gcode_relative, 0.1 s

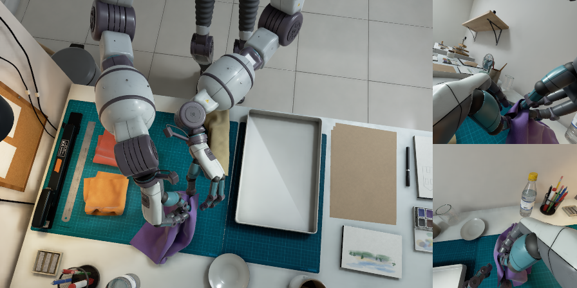R 853 -19 116, -10 57 -82, 88 -33 -33, 0, tips 21 52 152, 30 69 154, 6 66 153. L 816 18 76, 83 -16 -53, -34 -91 -25, 22, tips 21 -37 153, 30 -79 155, 6 -80 155. Base. Camera 924 78 1038, -29 -3 -96, -14 99 1

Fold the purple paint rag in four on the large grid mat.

T2 G91 G1 X0.0 Y0.0 Z0.0 A0.0 B0.0 C0.0 S14.5
T2 M100 (thumb) -0.1 -1.7 -0.6
T2 M100 (index) 0.0 2.5 -0.6
T2 M100 (middle) 0.0 1.4 -0.2
